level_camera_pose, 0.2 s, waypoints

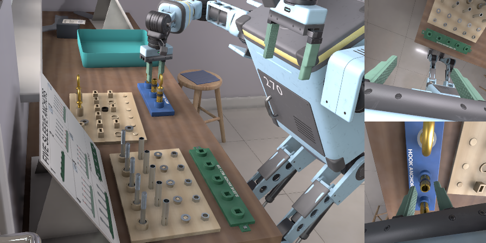R -49 591 1438, 0 100 1, -85 0 -52, 36. L 235 270 795, 0 100 0, -41 0 91, 110. Base. Camera 689, 4 47 88, 100 -9 0
R488648610500600501415500448036 L559568449500600500459500591110 B500500500

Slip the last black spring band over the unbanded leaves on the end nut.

R486644608500600501418500443036
